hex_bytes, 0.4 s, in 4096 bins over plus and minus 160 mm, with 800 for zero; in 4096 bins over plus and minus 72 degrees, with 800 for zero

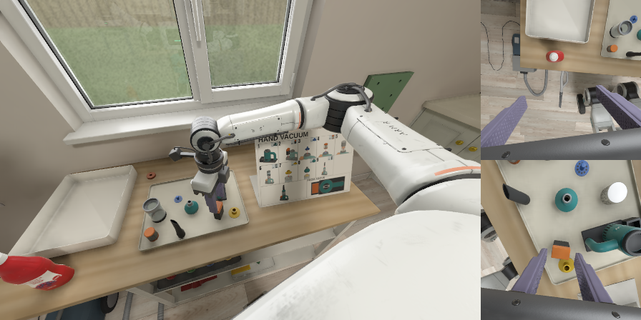R -76 452 288, 0 100 0, 26 0 97, 50. L -455 205 42, 0 100 0, 88 0 48, 128. Base. Head -28 43. Camera 1214, 0 68 73, 100 0 0

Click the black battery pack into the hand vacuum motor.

80C7FC92C8008008009B5800800800800800800000800800800800800
